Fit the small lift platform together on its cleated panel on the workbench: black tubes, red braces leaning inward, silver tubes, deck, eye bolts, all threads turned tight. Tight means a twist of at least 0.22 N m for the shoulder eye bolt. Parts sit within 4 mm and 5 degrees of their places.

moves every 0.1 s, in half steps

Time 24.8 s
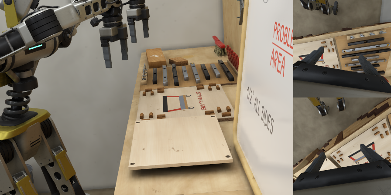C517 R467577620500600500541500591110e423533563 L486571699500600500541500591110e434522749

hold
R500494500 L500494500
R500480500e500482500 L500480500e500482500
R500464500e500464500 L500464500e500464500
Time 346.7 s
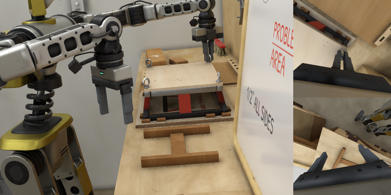C517 R473586501500600500440500580099e412543464 L552592668500600500595500530009e484544693

L500500500500504500534
hold
hold
hold
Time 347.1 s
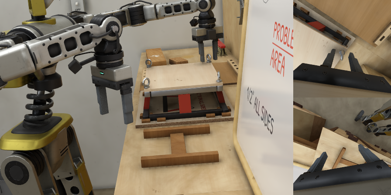C517 R473586501500600500440500580099e412543464 L552592668500600500596500529043e484544693

hold
hold
L500494500500488500500
L500488500500476500500
L500476500500456500500
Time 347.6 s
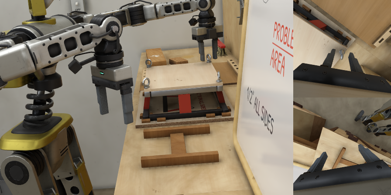C517 R473586501500600500440500580099e412543464 L552591668500600500593500537043e484544693

L497466501500438500500e501480498
Re500500500 L487460500500422500500
L472458501500412500500
L449466502499408502500
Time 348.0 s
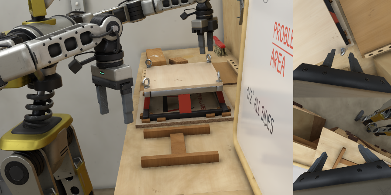C517 R473586501500600500440500580099e412543464 L549583668500600500560500580043e483540695

L425476502499406502500
L404484504500406500500
L389490505500406500500
L380492504499406502500
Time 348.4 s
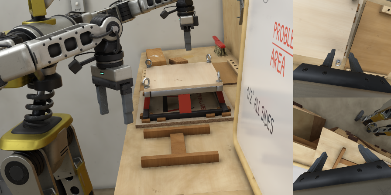C517 R473586501500600500440500580099e412543464 L529579669501600500494500600043e470541707

L381492502499404502500
L383494503499404502500
L389498503499406502500
L406508504499406502500
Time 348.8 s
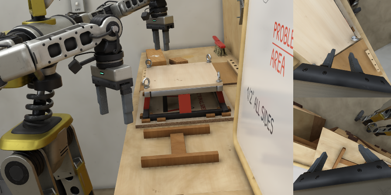C517 R473586501500600500440500580099e412543464 L504578669501600500430500572043e453544716

L427520503499406502500
L456534500499406502500
L477546499499408502500
L491548501499416502500
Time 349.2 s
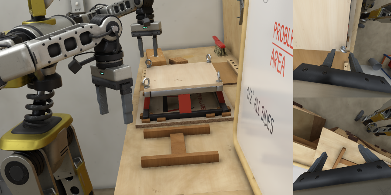C517 R473586501500600500440500580099e412543464 L493584670500600500401500510043e443546719

L497542501500428500500
L500530500500448500500
L501520498498468499500e496506501
L500510500500484500500e497506501
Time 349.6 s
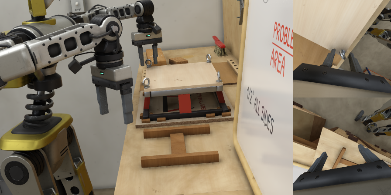C517 R473586501500600500440500580099e412543464 L493592670500600500405500470043e441547719

Le500502500
hold
hold
L501500498498500499492
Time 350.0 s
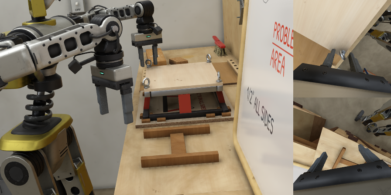C517 R473586501500600500440500580099e412544464 L493592670500600500405500467043e441547719

L499502497498500499460
L498502499500500500460
L499500502500500500482
hold
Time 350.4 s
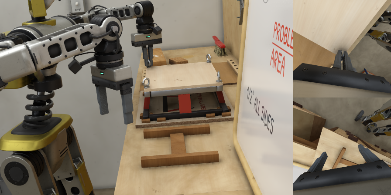C517 R473586501500600500440500580099e412544464 L493592669500600499405500467007e441547719

L500500500500508500500
L500500500500546500500
L499500502500586500500
L499500502500604500500
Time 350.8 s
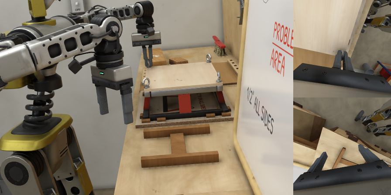C517 R473586501500600500440500580099e412544464 L493592669500600499400500510007e441547719

L499500502501606498500
L502500501501608498500
L502500501500608500500
Re501500498 L502500501500608500500e502506501
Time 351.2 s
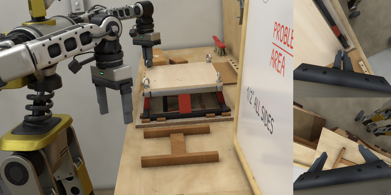C517 R473586501500600500440500580099e412544464 L493592669500600500438500578007e441546719

L502500501501608498500
L502500501501608498500
L502500501501610498500
L502500501501610498500
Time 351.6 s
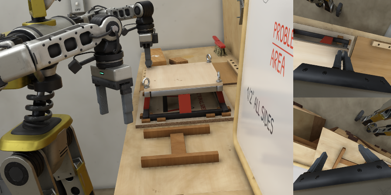C517 R473586501500600500440500580099e412544464 L493592670500600500514500599007e441547719

L503500499501608498500
L501500498498608499500
L501500498498608499500
L501500498498608499500
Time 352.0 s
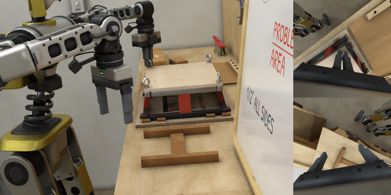C517 R473586501500600500440500580099e412544464 L493592670500600500581500558007e441547719

L501500498498604499500
L501500498498582499500
L499500497498558499500
L499500497498544499500
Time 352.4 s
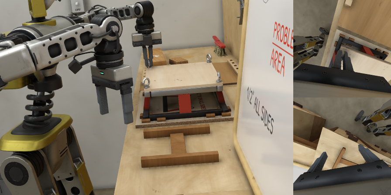C517 R473586501500600500440500580099e412544464 L493592670500600500600500508007e441546719

L499500497500538500500
L499500497500532500500
L499500497500526500500
hold
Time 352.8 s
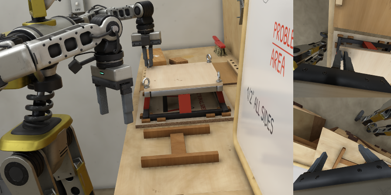C517 R473586501500600500440500580099e412544464 L493592670500600500599500489009e441546719

hold
hold
L499500497500504500534
hold
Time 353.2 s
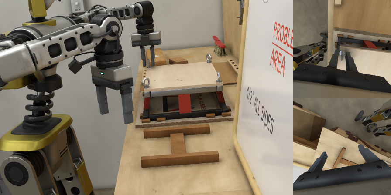C517 R473586501500600500440500580099e412544464 L493592669500600500599500487038e441546719

L500500500
hold
hold
hold
L500494500500492500500
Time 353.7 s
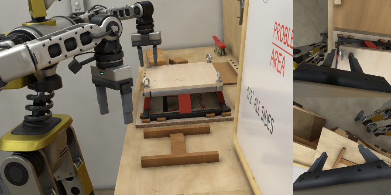C517 R473586501500600500440500580099e412544464 L493592669500600500599500487043e441546719

L500488500500482500500
L499478502500468500500
L501468504500456500500
L501460515500446500500
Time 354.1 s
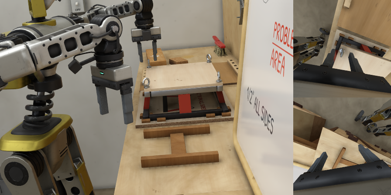C517 R473586501500600500440500580099e412544464 L493586670500600500599500514043e441546719

L501460528500438500500
L501464542499434502500
L500470555499432502500
L502472562500432500500
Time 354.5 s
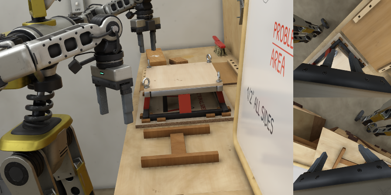C517 R473586501500600500440500580099e412544464 L493579680500600500580501560043e437546719

L501476566500434500500
L500476568500434500500e478504503
L503476566500434500500
L503480560502442501500
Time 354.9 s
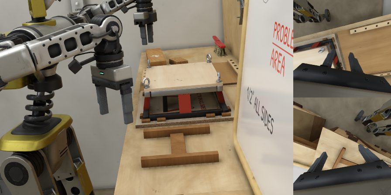C517 R473586501500600500440500580099e412544464 L494573695500600499542501591043e432546720

L500484551502452501500
L501488536500464500500e487488500
L501492523500478500500e490486499
L501496511502490501500
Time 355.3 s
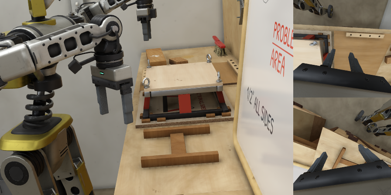C517 R473586501500600500440500580099e412543464 L493571702500600499519501598043e430544720

hold
hold
hold
hold
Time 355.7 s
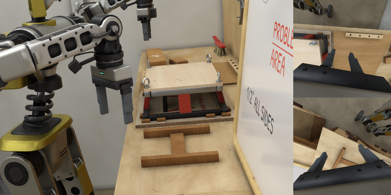C517 R473586501500600500440500580099e412544464 L494571702500600500519500598043e430544720

hold
hold
hold
hold
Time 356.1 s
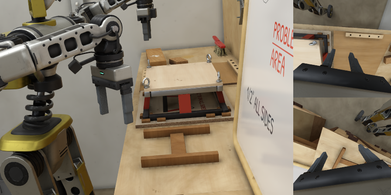C517 R473586501500600500440500580099e412544464 L494571702500600500519500598043e430544720

done
